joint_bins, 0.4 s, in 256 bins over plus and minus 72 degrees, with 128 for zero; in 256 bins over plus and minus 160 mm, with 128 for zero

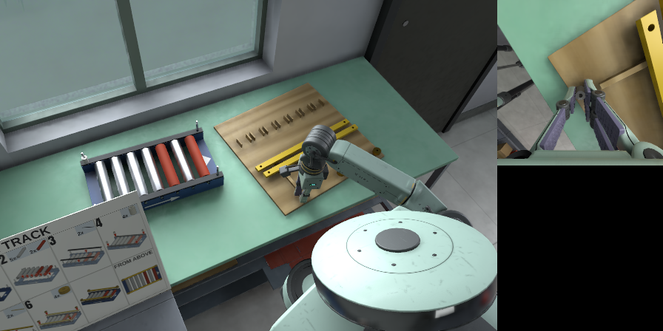R joints 113 103 -70 127 -67 98 -34, 466 -254 32, 0 0 -100, 79 -62 0, 13. Torso joints 605. Base. Camera 132 344 1083, 40 -42 -81, -67 -74 5

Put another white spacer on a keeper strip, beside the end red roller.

125 135 137 119 138 135 127 17 128 128 128 128
